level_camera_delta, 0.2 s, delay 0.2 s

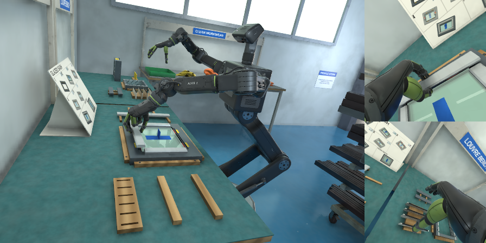R -137 160 1579, -16 99 -3, -97 -17 -17, 96, tips 15 -12 123, 21 106 124, 4 106 125, -13 107 122, -28 104 102. L -137 387 903, -3 100 0, 95 2 31, 28, tips 15 -25 124, 24 -68 126, 7 -68 125, -10 -43 56, -22 -42 51. Base. Camera 454, 5 34 94, 99 -14 0

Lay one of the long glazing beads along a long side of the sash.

R500500500500500500500 L498512498504500498485t501488497i499507498m500505498r500500500l501501501 B500500500
